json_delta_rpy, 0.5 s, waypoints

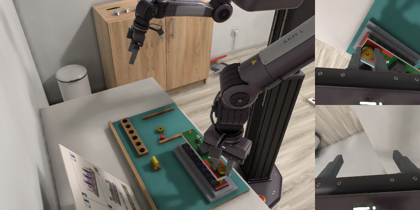R 498 -180 153, 37 0 -93, 0 100 0, 110. L 276 457 113, 0 0 -100, 73 -68 0, 26. Base. Camera 487 922 717, -7 -79 -61, -99 11 -3

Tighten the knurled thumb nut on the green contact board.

{"right": {"position": {"x": -0.2, "y": 0.1, "z": -0.4}, "rotation": {"roll": -0.3, "pitch": 0.5, "yaw": 0.2}}, "left": {"position": {"x": -0.1, "y": -0.1, "z": 0.7}, "rotation": {"roll": -0.1, "pitch": -0.1, "yaw": -58.5}, "grip": 0.00}, "base": {"forward": -0.3, "left": 0.3, "turn_left": 0.0}}
